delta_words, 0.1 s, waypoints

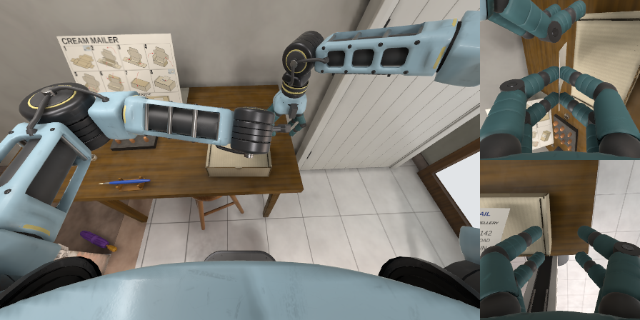R 129 417 376, 0 100 0, 100 0 0, 40, tips 19 -28 131, 19 28 131, -19 28 131, -19 -28 131. L 19 382 347, 0 72 69, 0 69 -72, 0, tips 19 5 130, 19 -6 130, -19 -7 130, -19 5 129. Base. Head 0 58. Camera 579, 0 85 53, 100 0 0

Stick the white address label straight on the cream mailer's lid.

R left 3 tipaway 0 open 1i500500500m500500500r500500500 L left 3 tipaway 0 open 1t500494498i500515492m500514493r500489495 E496495
